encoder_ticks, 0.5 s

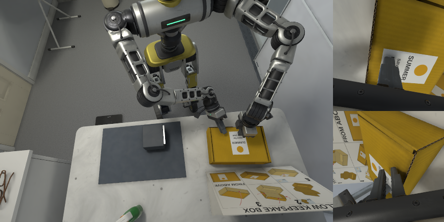R joints 71 -4 -118 81 12 -69 20, 496 106 100, 81 17 -56, -55 -11 -83, 11. L joints 84 32 -111 77 86 -58 -60, 532 182 96, 13 -4 -99, 94 -31 14, 0. Torso joints 448. Base. Camera 656 -168 910, -40 4 -91, 29 95 -8
2855,2000,710,2966,2183,1266,2273,11,2999,2410,781,2919,3026,1390,1362,0,448,0,0,2048

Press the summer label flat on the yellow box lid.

2937,2045,759,3176,2247,1128,2261,53,3104,2463,819,2915,3109,1281,1268,40,448,0,0,2048
